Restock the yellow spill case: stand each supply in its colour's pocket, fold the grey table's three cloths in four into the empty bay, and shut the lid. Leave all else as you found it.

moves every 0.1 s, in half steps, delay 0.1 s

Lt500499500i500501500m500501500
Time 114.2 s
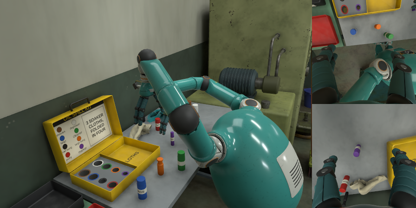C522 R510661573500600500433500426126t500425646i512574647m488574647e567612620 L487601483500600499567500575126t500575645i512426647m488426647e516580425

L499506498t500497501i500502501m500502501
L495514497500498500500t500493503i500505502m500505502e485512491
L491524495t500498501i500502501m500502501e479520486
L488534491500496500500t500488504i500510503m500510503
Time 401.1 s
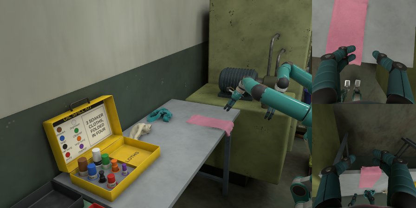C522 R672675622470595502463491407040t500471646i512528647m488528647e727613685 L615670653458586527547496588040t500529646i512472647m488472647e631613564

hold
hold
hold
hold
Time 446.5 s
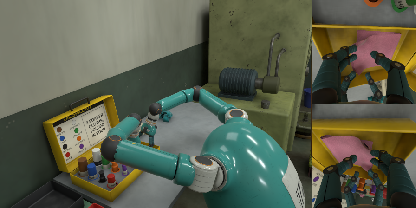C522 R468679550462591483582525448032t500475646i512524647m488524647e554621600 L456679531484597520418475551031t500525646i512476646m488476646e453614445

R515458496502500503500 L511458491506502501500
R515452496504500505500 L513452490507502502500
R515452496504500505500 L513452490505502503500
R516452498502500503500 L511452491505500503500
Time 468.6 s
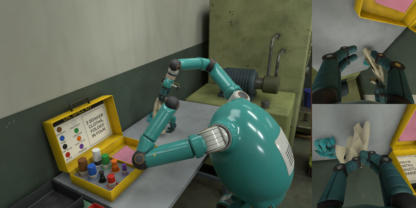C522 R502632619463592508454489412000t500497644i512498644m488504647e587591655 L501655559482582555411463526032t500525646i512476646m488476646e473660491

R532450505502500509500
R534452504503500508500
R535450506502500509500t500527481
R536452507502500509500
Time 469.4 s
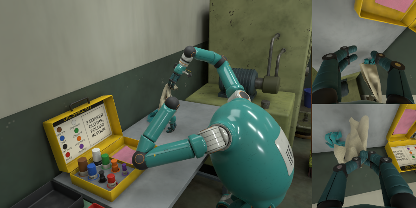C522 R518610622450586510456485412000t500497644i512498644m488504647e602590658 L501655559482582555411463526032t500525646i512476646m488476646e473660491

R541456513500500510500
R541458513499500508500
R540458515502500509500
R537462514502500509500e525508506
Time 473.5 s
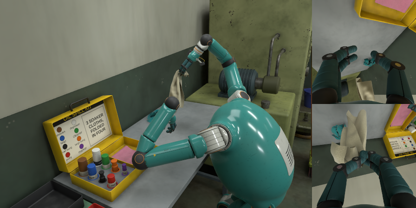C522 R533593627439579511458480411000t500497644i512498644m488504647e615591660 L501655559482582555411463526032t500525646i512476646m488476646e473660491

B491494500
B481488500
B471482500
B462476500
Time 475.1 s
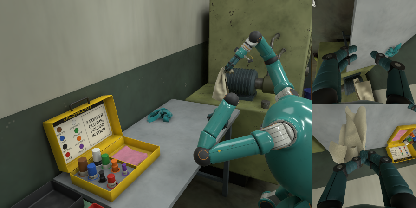C522 R607593629439579511458480411000t500497643i512498644m488504647e688591661 L574655560482582555411463526032t500525646i512476646m488476646e546660493

hold
hold
hold
hold
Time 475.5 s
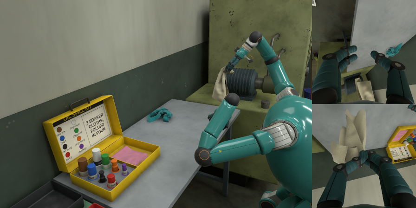C522 R606593629440579511458480411000t500497643i512498644m488504647e687591661 L573655560482582555411463526032t500525646i512476646m488476646e545660493

hold
hold
hold
hold
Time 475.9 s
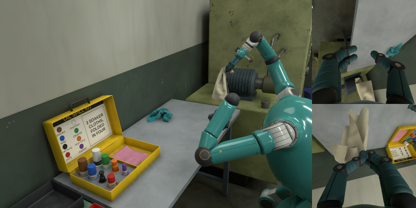C522 R606593629439579511458480411000t500497643i512498644m488504647e687591661 L574655560482582555411463526032t500525646i512476646m488476646e546660493

hold
hold
hold
hold
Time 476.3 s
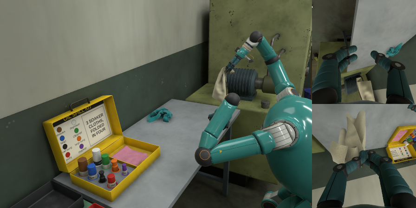C522 R606593629439579511458480411000t500497643i512498644m488504647e687591661 L574655560482582555411463526032t500525646i512476646m488476646e546660493

hold
hold
hold
hold
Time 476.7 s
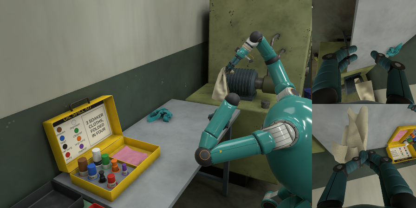C522 R606593629439579511458480411000t500497643i512498644m488504647e687591661 L574655560482582555411463526032t500525646i512476646m488476646e546660493

hold
hold
hold
hold
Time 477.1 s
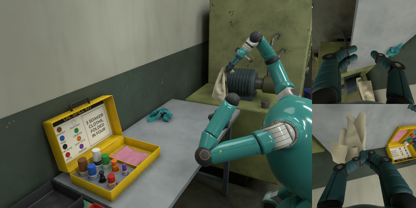C522 R606593629439579511458480411000t500497643i512498644m488504647e687591661 L574655560482582555411463526032t500525646i512476646m488476646e546660493

hold
hold
hold
hold
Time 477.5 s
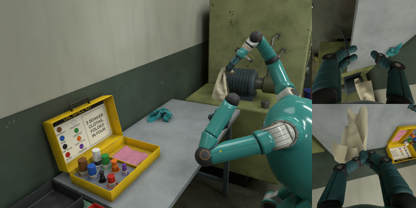C522 R606593629439579511458480411000t500497643i512498644m488504647e687591661 L574655560482582555411463526032t500525646i512476646m488476646e546660493

hold
hold
hold
hold
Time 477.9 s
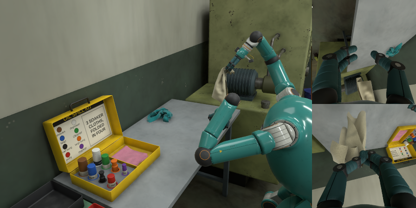C522 R606593629439579511458480411000t500497643i512498644m488504647e687591661 L574655560482582555411463526032t500525646i512476646m488476646e546660493

hold
hold
hold
hold
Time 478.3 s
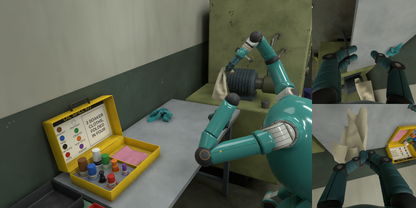C522 R606593629439579511458480411000t500497643i512498644m488504647e687591661 L574655560482582555411463526032t500525646i512476646m488476646e546660493

hold
hold
hold
hold
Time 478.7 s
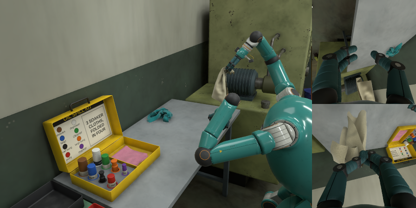C522 R606593629439579511458480411000t500497643i512498644m488504647e687591661 L574655560482582555411463526032t500525646i512476646m488476646e546660493

hold
hold
hold
hold
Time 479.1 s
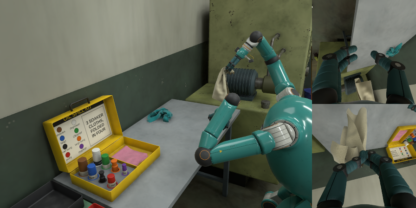C522 R606593629439579511458480411000t500497643i512498644m488504647e687591661 L574655560482582555411463526032t500525646i512476646m488476646e546660493

hold
hold
hold
hold
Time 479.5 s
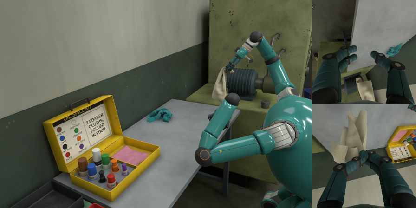C522 R606593629439579511458480411000t500497643i512498644m488504647e687591661 L574655560482582555411463526032t500525646i512476646m488476646e546660493

hold
hold
hold
hold
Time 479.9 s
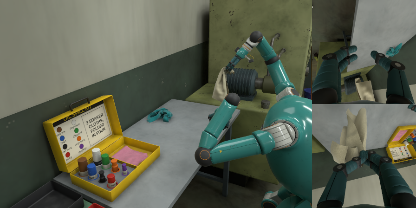C522 R606593629439579511458480411000t500497643i512498644m488504647e687591661 L574655560482582555411463526032t500525646i512476646m488476646e546660493

hold
hold
R496500501 L498500504502498499500
R490500500 L496498508504496499500
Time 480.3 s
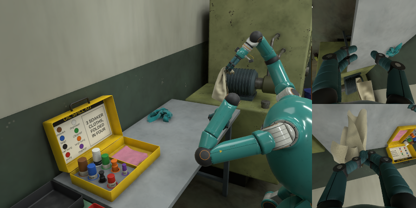C522 R606593629439579511458480411000t500497643i512498644m488504647e687591661 L573655561482582555411463526032t500525646i512476646m488476646e546660493

R482500499 L492498516507494499500e499494488
R476500499 L490498523510490500500e495484481
R473500498500500503500 L490498526513488500500e495480478
R472500500 L490498529514488499500e495482478
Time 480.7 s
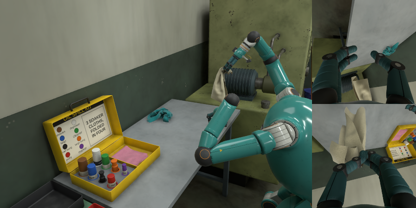C522 R601593628439579511458480411000t500497643i512498644m488504647e684591661 L571655565478578559409462517032t500525646i512476646m488476646e545657490

R472500500 L490496529514490499500e497482480
R470500498501500502500 L487496528514490499500e498482484
R472498500 L487496528514488499500e497482487
R472500500500500503500 L490498529514488499500e500494500
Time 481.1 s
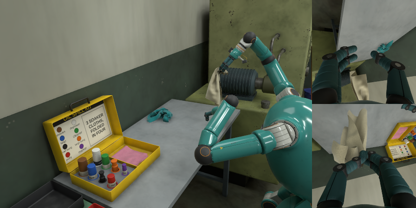C522 R594593628438578511458480411000t500497643i512498644m488504647e679590660 L569654572474571565408462505032t500525646i512476646m488476646e544653486

R472500500 L491498527514488499500
R472502500 L491500527514488499500
R470500498501500502500 L492498529513488500500
R470500498 L498498530513488500500
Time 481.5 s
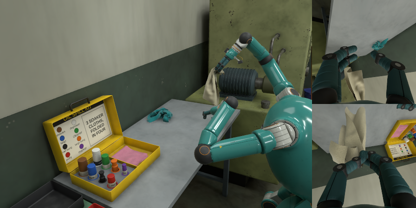C522 R588593628437577511459479411000t500497643i512498644m488504647e675589659 L566653578468565569408462492032t500525646i512476646m488476646e544655490

R472500500 L501496530516488498500
R472500500500500503500 L502496532520488497500
R470498498 L505498532520488497500
R470500501 L509498531520488497500
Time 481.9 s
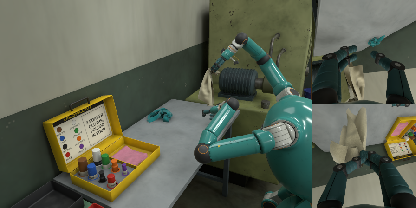C522 R581593628437576511459479411000t500497643i512498644m488504647e670589658 L567652586462556574408466478032t500525646i512476646m488476646e545659496

R472500500501500502500 L512498531520488497500
R474500500 L512500528519490495500
R483500498 L509500518512494496500
hold
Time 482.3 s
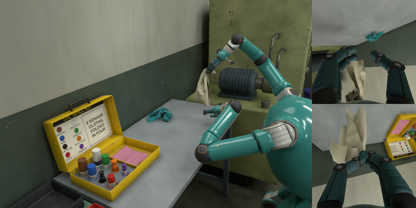C522 R576593628436576512459479411000t500497643i512498644m488504647e666588656 L569652592458547578409473468032t500525646i512476646m488476646e547663502

hold
hold
hold
hold
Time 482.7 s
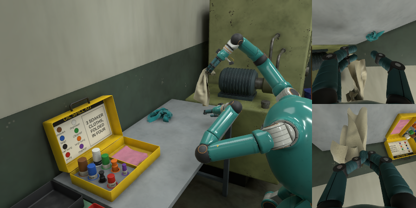C522 R576593628436576512459479411000t500497643i512498644m488504647e666588656 L569652591458547578409473468032t500525646i512476646m488476646e547663502

hold
R487500500 L506498513509494498500
R474500500500500503500 L511498530518488496500
R472500500 L513498536520488497500
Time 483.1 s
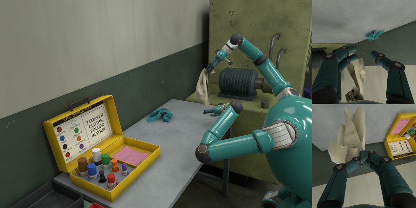C522 R573593628436576512459479411000t500497643i512498644m488504647e664588656 L570652595455543579411476462032t500525646i512476646m488476646e548665506

R474500500 L512498531520488497500
R476500499 L511498527520486497500
R479500499501500502500e491494492 L510500525520486497500
R480500501 L510500525519488495500
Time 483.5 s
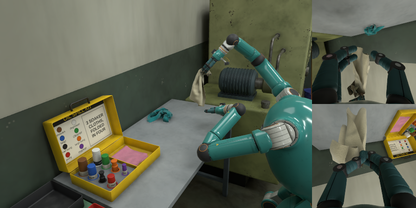C522 R568593627435575512459479411000t500497644i512498644m488504647e661588654 L572651601448532580414486450032t500525646i512476646m488476646e552670514

R482498499500498503500 L509498524518490496500
R480500498 L506498523514492499500
R480500501 L504500525512494499500
R483500501 L504500525509494498500
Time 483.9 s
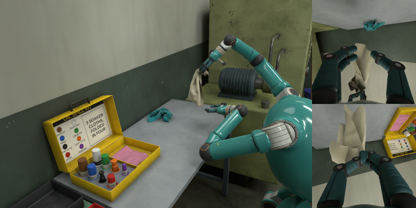C522 R563593627434575511460478411000t500497644i512498644m488504647e658588653 L574651607443523579418494443032t500525646i512476646m488476646e556673520

R484500500 L503498523510494500500
R486500498 L503498520512494499500
R489500499 L502500516509494498500
R492500499 L501500512507496499500
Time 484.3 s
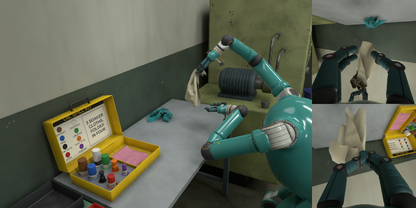C522 R560593627434575511460478411000t500497644i512498644m488504647e656588652 L574650611440518578421499439032t500525646i512476646m488476646e559675524

R496500501 L499500508
hold
L500500500502500499500
R500500500
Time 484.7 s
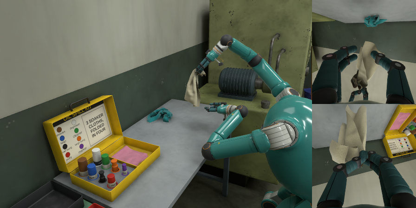C522 R560593627434575511460478411000t500497644i512498644m488504647e655588651 L574650612440517578421500439032t500525646i512476646m488476646e559675525

hold
hold
hold
hold
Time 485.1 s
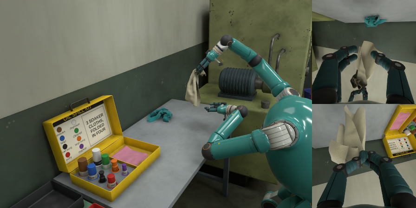C522 R560593627434574511460478411000t500497644i512498644m488504647e655588651 L574650612440517578421500439032t500525646i512476646m488476646e559676525

hold
hold
hold
hold
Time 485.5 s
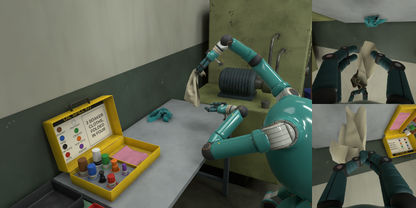C522 R560593627434574511460478411000t500497644i512498644m488504647e655588651 L574650612440517578421500439032t500525646i512476646m488476646e559676525

hold
hold
hold
hold
hold
